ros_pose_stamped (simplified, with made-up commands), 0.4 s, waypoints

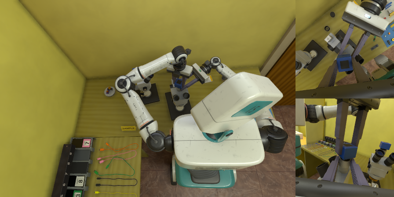R 421 115 298, -50 85 -16, 86 50 1, 36. L 418 119 341, 1 0 -100, -45 -89 0, 45. Base. Camera -135 156 1240, 45 15 -88, 2 -99 -16
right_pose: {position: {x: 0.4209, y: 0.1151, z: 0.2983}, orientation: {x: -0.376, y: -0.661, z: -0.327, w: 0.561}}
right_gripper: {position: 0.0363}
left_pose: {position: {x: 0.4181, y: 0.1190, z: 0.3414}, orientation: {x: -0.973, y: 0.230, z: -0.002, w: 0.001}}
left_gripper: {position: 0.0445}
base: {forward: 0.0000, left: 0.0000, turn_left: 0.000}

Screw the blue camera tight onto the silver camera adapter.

right_pose: {position: {x: 0.4207, y: 0.1145, z: 0.2984}, orientation: {x: -0.374, y: -0.664, z: -0.327, w: 0.560}}
right_gripper: {position: 0.0322}
left_pose: {position: {x: 0.4187, y: 0.1197, z: 0.3414}, orientation: {x: -0.973, y: 0.230, z: -0.002, w: 0.002}}
left_gripper: {position: 0.0725}
